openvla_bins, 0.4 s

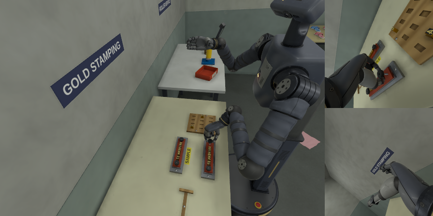R 197 -337 878, -29 50 -82, -94 -29 15, 96, tips 15 -12 123, 21 106 124, 4 106 125, -13 107 122, -28 104 102. L 282 190 992, -2 95 30, 97 9 -24, 11, tips 15 -29 124, 15 -66 125, 7 -45 63, -10 -43 56, -22 -42 51. Base. Camera 1726, -9 -76 -65

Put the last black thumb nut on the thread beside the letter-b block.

128 128 128 128 128 128 255 128 128 128 128 128 128 128 128 128 128 128 128 128 128 128 129 135 133 128 128 128 0 128 128 128 128 128 128 128 128 128 128 128 128 128 128 128 128 128 128
